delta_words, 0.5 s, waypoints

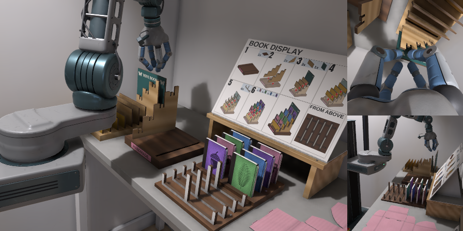R -49 242 1142, 12 97 23, -38 -17 91, 24, tips 0 -22 157, 21 0 157, 0 21 157, -21 0 158. Base. Camera 492, 3 36 93, 100 -8 0

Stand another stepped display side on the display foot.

R left 16 down 49 away 32 tipaway 2 cw 24 open 1t500501500i500500500m500500500r500500500 B500500500
